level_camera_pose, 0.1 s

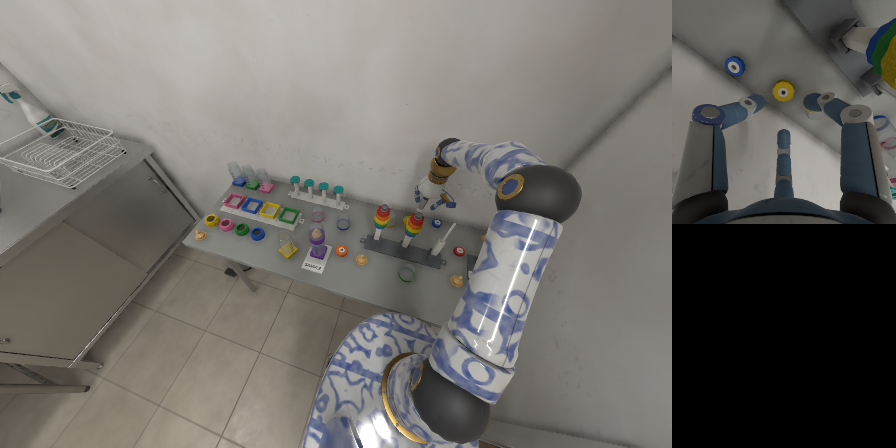R 326 632 548, 4 100 7, -99 3 13, 51, tips 0 -33 147, 29 17 146, -29 17 147. Base. Camera 1593, 0 80 59, 100 0 0
R581658387504600507401503513051t500500500i500500500m500500500 B500500500

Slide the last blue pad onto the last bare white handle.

R591666390505599510400504502051i499500500
